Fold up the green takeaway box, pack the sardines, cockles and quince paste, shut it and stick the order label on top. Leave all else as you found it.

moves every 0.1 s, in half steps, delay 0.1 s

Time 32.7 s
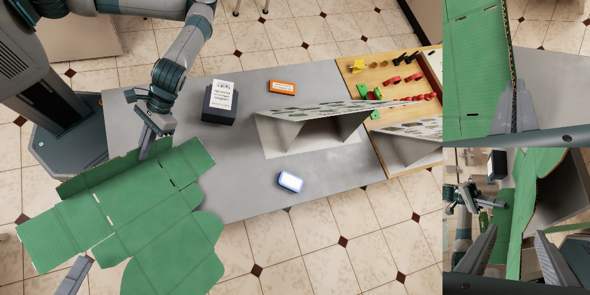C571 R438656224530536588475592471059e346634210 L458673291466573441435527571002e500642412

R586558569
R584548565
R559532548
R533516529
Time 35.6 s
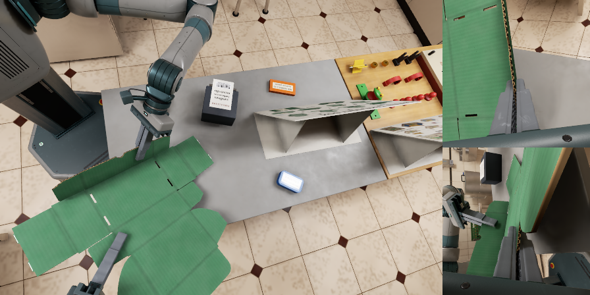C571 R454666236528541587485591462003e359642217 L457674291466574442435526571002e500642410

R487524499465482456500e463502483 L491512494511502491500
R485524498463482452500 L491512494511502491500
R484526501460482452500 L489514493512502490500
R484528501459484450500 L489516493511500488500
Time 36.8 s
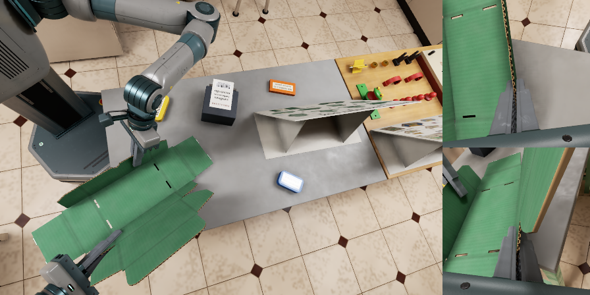C571 R448679236550559564550540423003e332651209 L454682288479589459440521577002e502638391

R488526507468496461500 L495512496509500492500
R489524509470496464500 L496510498509500492500
R490524506474498469500 L496510498506500491500e498492475
R493520507478498473500 L496508498505500492500e499492479
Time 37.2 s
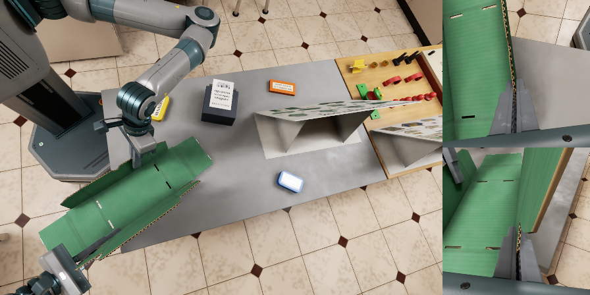C571 R447684237561557555558515420003e321656208 L453684287483592465441519579002e502638386

R494514506
R496508505491500489500
hold
hold
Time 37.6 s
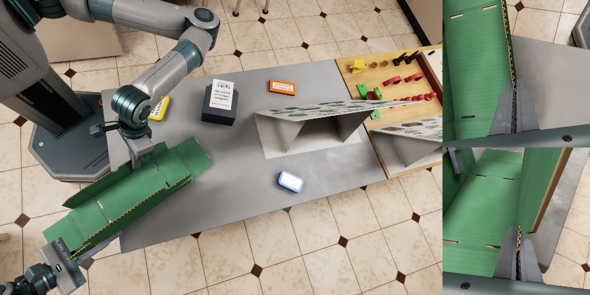C571 R446686237567554550559501419003e316659209 L453685287486593467442519579002e501636383

hold
hold
hold
L504498502499500503511
L535496514493502519500
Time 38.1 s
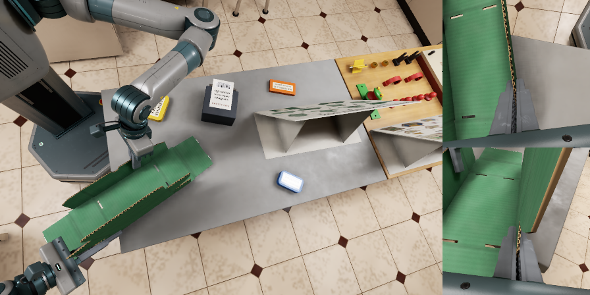C571 R446687237568554549559500419003e316659209 L453685287486593467442519579002e501636383

L572490528485504536540
L608492540481500548533
L628498545478494554536
L634508540479486553500
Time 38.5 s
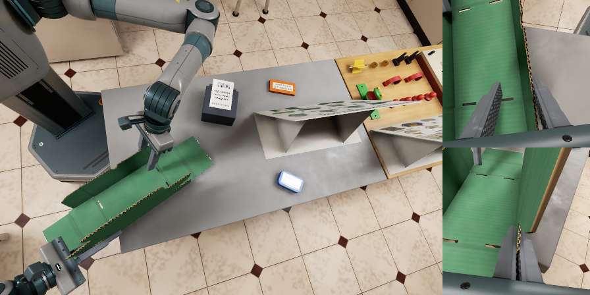C571 R446687238568554550559500419003e316659209 L463684290470587462440514579061e502640395

L635514533483478548536
L617512509491474531500
L591508483497472514519
L561502466501474502500e504494481
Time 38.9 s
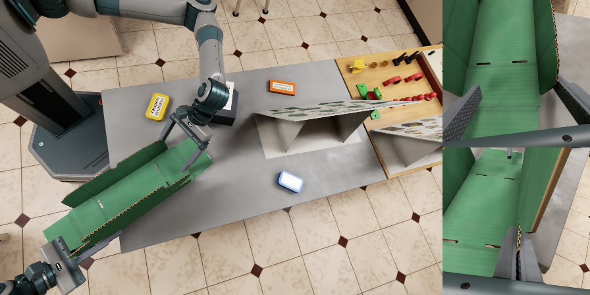C571 R446687238568554550559500419003e316659209 L482686294454575452430504572126e500646410

L538500459502474499500e506492475
L523498462502476499500
L512496466500480500500
L502498470499496498500
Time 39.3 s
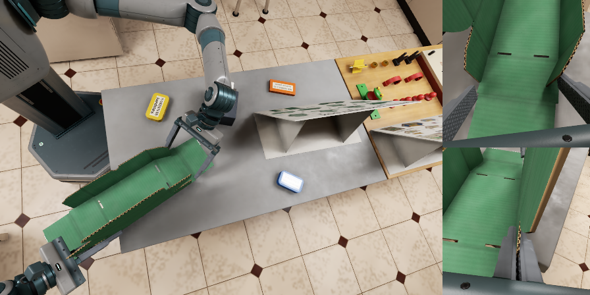C571 R446687237568555549558500419003e315659209 L489687289461575447422503562128e500645408

L496498474499510498500
L491498478499524498500
R499498503500498500500 L485498481501526497500
L480498494502516492500
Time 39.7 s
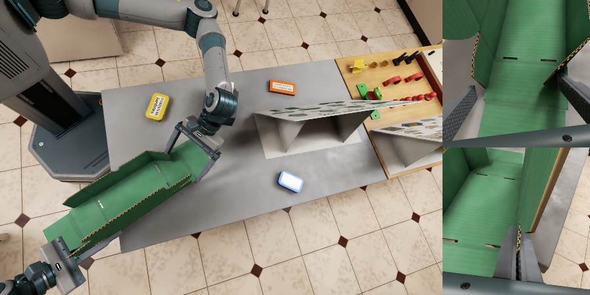C571 R446687237568555549559500419003e316659209 L489687285458575449425503566128e501646404

L471498506503502486468
L465496512499498484500
L463496512496502486460
L460496500494512490476
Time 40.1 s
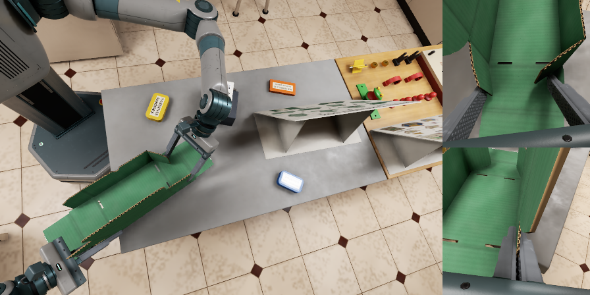C571 R446686238567555550559500419003e316659209 L485687285461578451428507569086e501645402

L454498487494520494465
L448498474495526496500
L444498467497528499480
L443496463497526499500
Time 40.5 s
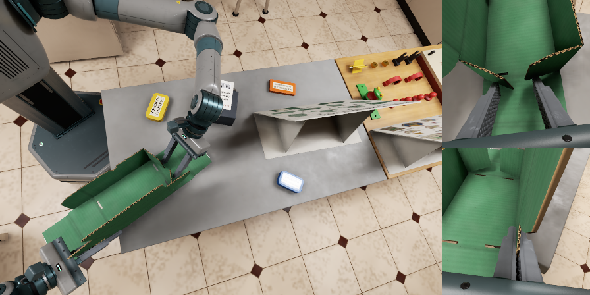C571 R446687238567555550560501420003e316659209 L479686283459578453435512575037e501646401

L449494464496524498513e499502439
L456492464496518498500
L463490467499514498528
L473488472
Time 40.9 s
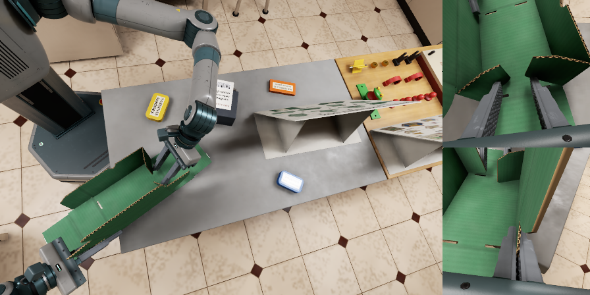C571 R446686237567554550560501420003e316659209 L471686278455578457445514582059e501646392

L481488477500504500519
hold
hold
hold
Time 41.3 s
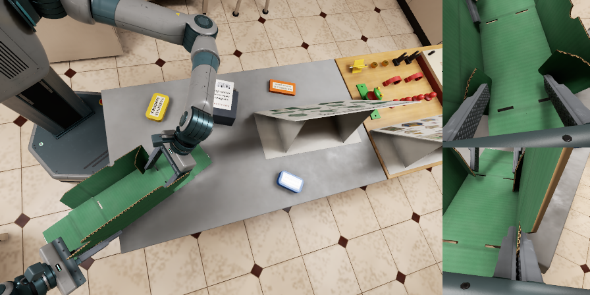C571 R446686237567554550560501420003e316659209 L469685275454578458447513584087e501646387

hold
L506502513498496501500
L515506528498494501490
L540506548500490500490
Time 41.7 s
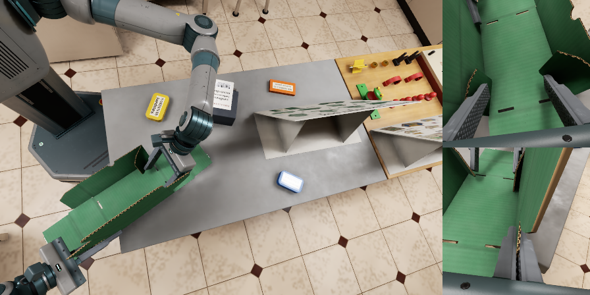C571 R446687237567554550559501420003e316659209 L469685275454578458446514583087e501646387

L562498565500490500490
L586482576503490501460e503480569
L602464582505492504460
R498496501501500497500 L611448582511494507480
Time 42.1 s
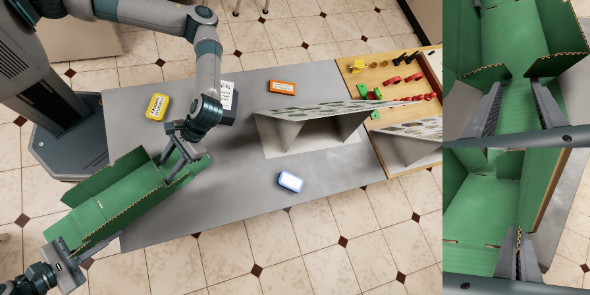C571 R446687238567555550559501420003e316659209 L478684284456578456442513581035e501646397

R497494499503500493500 L615440581514496510476
R496490498505500490500 L617444580516498511500
R496488498507500489500 L619456583514500510489
R496486498509500487500 L618482586511500507500e502480503
